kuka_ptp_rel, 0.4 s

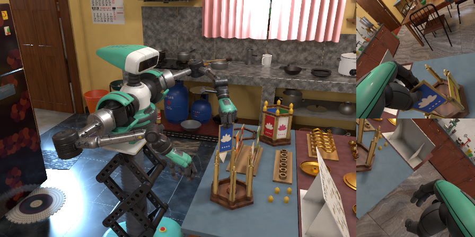R joints 102 104 -88 122 92 -63 3, 396 -400 331, 0 0 -100, 96 26 0, 34, tips 15 22 124, 24 71 125, 6 71 125, -10 40 66, -21 39 60. L joints 112 48 -101 108 103 -47 3, 478 39 360, 2 -9 -100, -55 83 -9, 0, tips 16 -43 123, 21 -58 125, 5 -57 123, -10 -40 66, -22 -39 59. Torso joints 315. Base. Camera 713 -1379 1031, -29 87 -40, 95 31 -2

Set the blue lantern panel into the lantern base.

R: PTP_REL {A1 0.02, A2 0.08, A3 0.02, A4 0.07, A5 0.01, A6 -0.01, A7 -0.01}
R: GRIP(34.7)
L: PTP_REL {A1 -1.12, A2 0.22, A3 -0.57, A4 0.57, A5 -1.45, A6 1.17, A7 0.37}
